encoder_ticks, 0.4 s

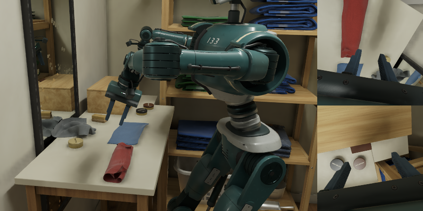R joints 106 118 -96 106 73 -91 5, 232 -643 194, 10 -24 -96, -32 -93 20, 92. L joints 97 19 -101 111 -107 73 -9, 429 -10 161, 32 -12 -94, 91 -23 34, 38. Torso joints 408. Base. Camera 527 1046 542, -22 -93 -30, -97 22 2
3256,3396,955,3257,2873,1013,2104,92,3146,2260,893,3306,830,2883,1949,38,408,0,0,2048

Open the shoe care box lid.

3294,3448,888,3254,2913,1135,2096,78,3147,2260,894,3307,832,2883,1949,38,407,0,0,2048
